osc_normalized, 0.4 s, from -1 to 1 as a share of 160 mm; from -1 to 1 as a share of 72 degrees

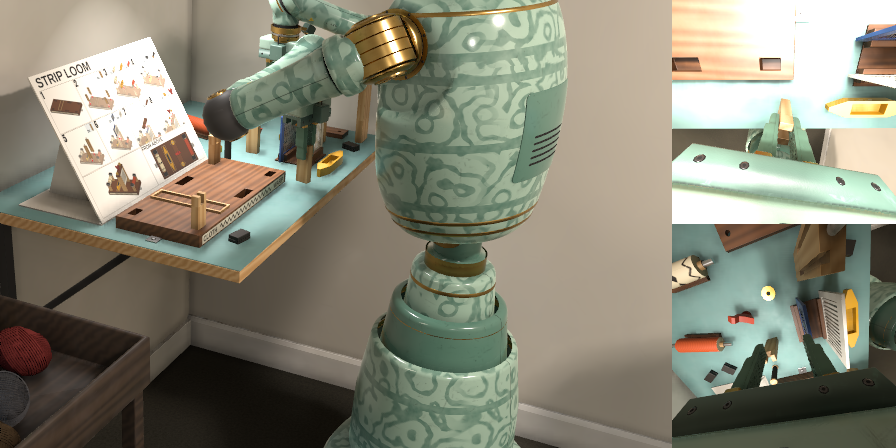R 552 -107 149, 0 0 -100, -98 -20 0, 52. L 361 48 83, 0 0 -100, 3 -100 0, 15. Base. Camera -742 1544 741, 51 -76 -40, -81 -58 7

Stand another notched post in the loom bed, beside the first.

[0.168, 0.314, -0.182, -0.001, 0.003, 0.059, 0.05, 0.131, 0.463, 0.196, -0.001, 0.000, 0.169, 1.00, 0.000, 0.000, 0.000]
